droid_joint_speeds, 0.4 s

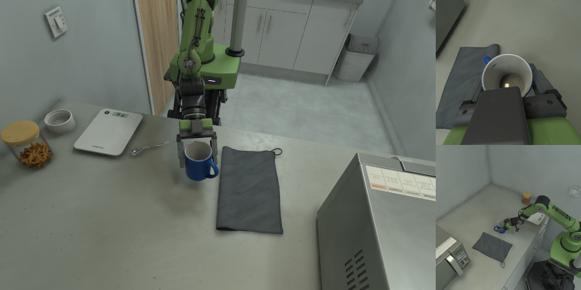R joints -17 52 -13 105 -17 -28 -6, 590 137 105, 75 27 -61, 34 -94 0, 83. Torso joints 313. Camera 1061 243 684, -69 -8 -72, -18 98 6

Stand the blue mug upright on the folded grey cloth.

[-0.32, 0.06, 0.16, -0.27, 0.19, 0.20, 0.08, 0.32, 0.000]
